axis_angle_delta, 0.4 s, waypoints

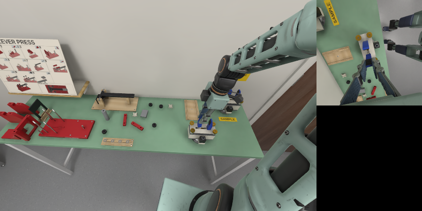R 398 61 184, -3 8 -100, -97 -24 1, 19. Base. Camera -8 157 712, 61 18 -77, 29 -96 0

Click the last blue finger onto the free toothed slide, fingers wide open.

position: 0.2 -0.2 -0.2; rotation: 0.30 -0.30 -0.90 1.8; gripper: 1.0
